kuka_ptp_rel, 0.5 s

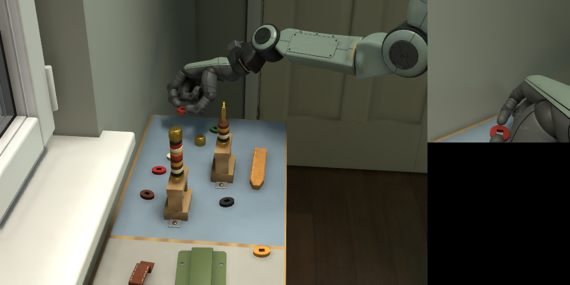R joints 13 8 74 45 -44 -3, 664 26 70, 21 64 -74, 95 -31 0, 7, tips 23 36 129, 25 73 131, 8 52 78, -13 50 70. Torso joints 772. Camera 33 1152 813, 37 -76 -54, -90 -43 0

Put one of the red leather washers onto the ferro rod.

PTP_REL {A1 1.84, A2 -8.28, A3 22.89, A4 1.34, A5 -23.35, A6 -2.60}
GRIP(0.0)
SET_middle({middle_x 0.0, middle_y 3.0, middle_z -1.6})
SET_ring({ring_x 0.0, ring_y 2.8, ring_z -2.9})
